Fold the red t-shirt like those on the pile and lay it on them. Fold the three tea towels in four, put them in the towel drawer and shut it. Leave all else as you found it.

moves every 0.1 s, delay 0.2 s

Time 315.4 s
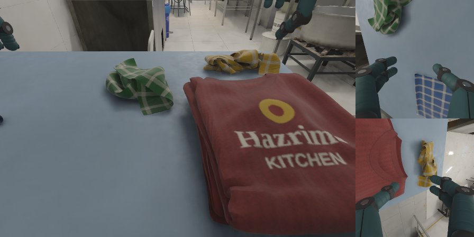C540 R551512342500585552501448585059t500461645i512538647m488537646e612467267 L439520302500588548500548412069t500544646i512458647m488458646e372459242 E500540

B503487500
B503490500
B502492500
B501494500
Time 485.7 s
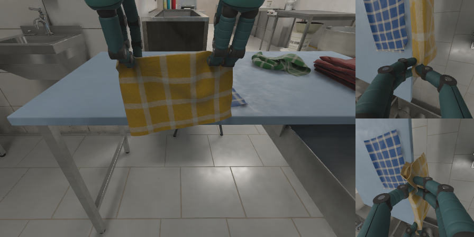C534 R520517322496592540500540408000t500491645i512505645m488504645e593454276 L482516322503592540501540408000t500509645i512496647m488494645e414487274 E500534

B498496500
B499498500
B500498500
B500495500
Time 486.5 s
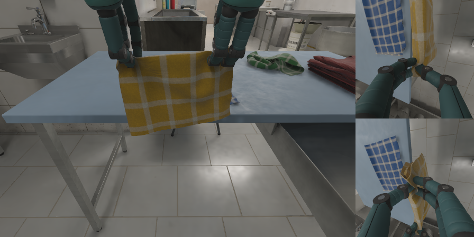C534 R520516322496592540500540408000t500491645i512505645m488504645e593454276 L482516322503592540501540408000t500509645i512496647m488494645e413487274 E500534

B500482500
B500480500
B500479500
B500477500
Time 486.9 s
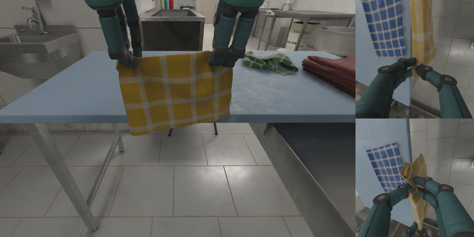C534 R520516322496592540500540408000t500491645i512505645m488504645e592454276 L482516322504592540501540408000t500509645i512496647m488494645e413487274 E500534

B500475500
B500473500
B500471500
B500470500
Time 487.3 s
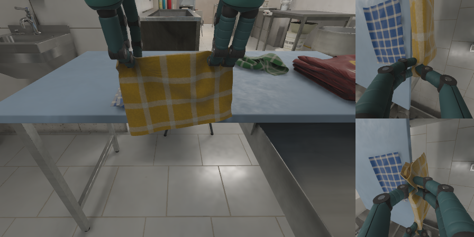C534 R520516322496592540500540408000t500491645i512505645m488504645e592454276 L482516322504592540501540408000t500509645i512496647m488494645e413487274 E500534

B500468500
B500466500
B500465500
B500465500
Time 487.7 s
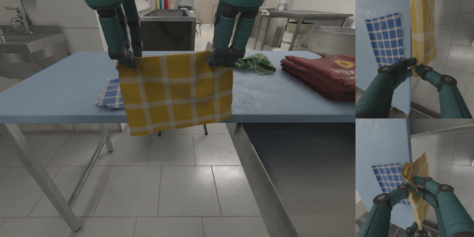C534 R520516322496592540500540408000t500491645i512505645m488504645e592454276 L482516322504592540501540408000t500509645i512496647m488494645e412487274 E500534

B500463500
B500462500
B500461499
B500462499
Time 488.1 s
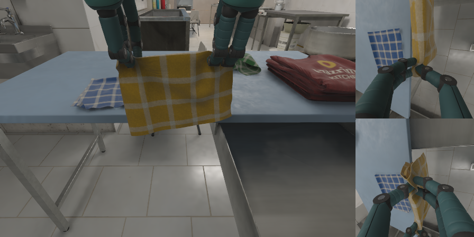C534 R520516322496592540500540408000t500491645i512505645m488504645e591454276 L482516322504592540501540408000t500509645i512496647m488494645e412487274 E500534

B500461500
B500460500
B500460500
B500461500
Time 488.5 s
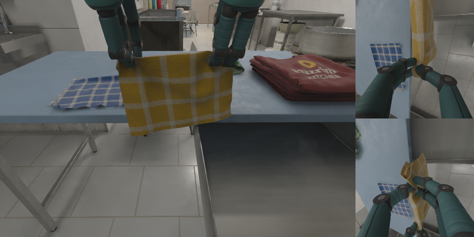C534 R520516322496592540500540408000t500491645i512505645m488504645e591454276 L482516322503592540501540408000t500509645i512496647m488494645e412487274 E500534

B500461500
B500461500
B500462500
B500463500
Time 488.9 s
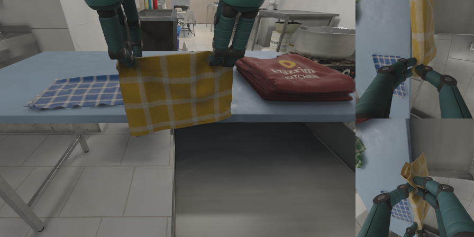C534 R520516322496592540500540408000t500491645i512505645m488504645e593454276 L482516322503592540501540408000t500509645i512496647m488494645e414487274 E500534

B500464500
B500464500
B500465500
B500467500
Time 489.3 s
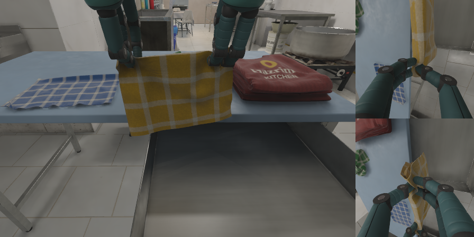C534 R520517322496592540500540408000t500491645i512505645m488504645e591454276 L482516322503592540501540408000t500509645i512496647m488494645e412487274 E500534

B500468500
B500470500
B500471500
B500473500
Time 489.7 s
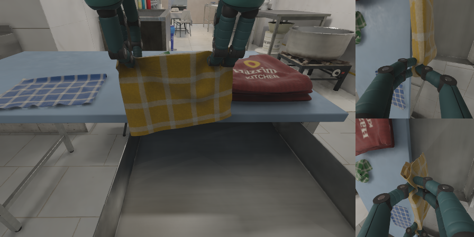C534 R520517322496592540500540408000t500491645i512505645m488504645e591454276 L482516322503592540501540408000t500509645i512496647m488494645e412487274 E500534

B500475500
B500477500
B500479500
B500482500
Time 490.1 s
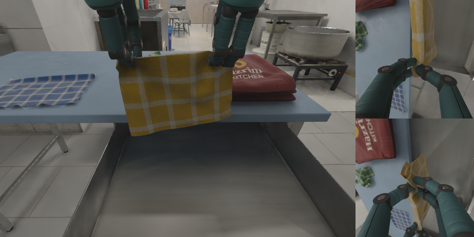C534 R520517322496592540500540408000t500491645i512505645m488504645e592454276 L482516322503592540501540408000t500509645i512496647m488494645e412487274 E500534

B500484500
B500485500
B500488500
B500491500
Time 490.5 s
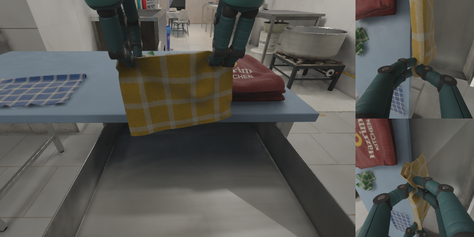C534 R520517322496592540500540408000t500491645i512505645m488504645e593454276 L482516322503592540501540408000t500509645i512496647m488494645e414487274 E500534

B500493500
B500495500
hold
hold
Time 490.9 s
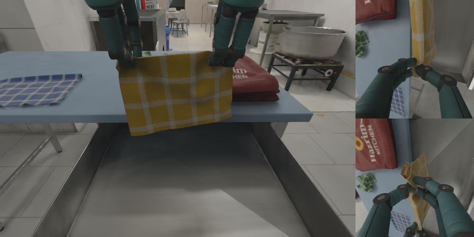C534 R520517322496592540500540408000t500491645i512505645m488504645e593454276 L482516322503592540501540408000t500509645i512496647m488494645e414487274 E500534

hold
hold
hold
E500504
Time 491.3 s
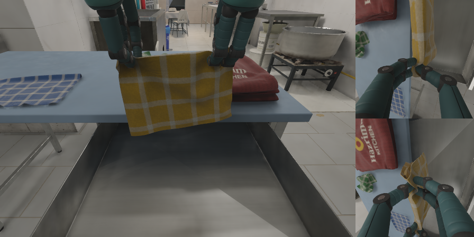C534 R520516322496592540500540408000t500491645i512505645m488504645e593454276 L482516322503592540501540408000t500509645i512496647m488494645e414487274 E500534

E500520
E500539
E500548
E500537
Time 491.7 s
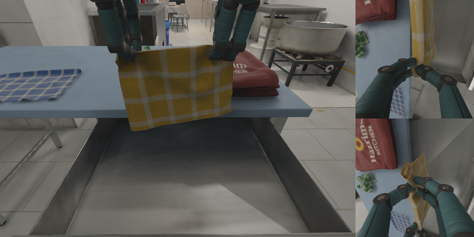C537 R520515322496592540500540408000t500491645i512505645m488504645e593453277 L482515322503592540501540408000t500509645i512496647m488494645e414486274 E500537

hold
hold
hold
hold
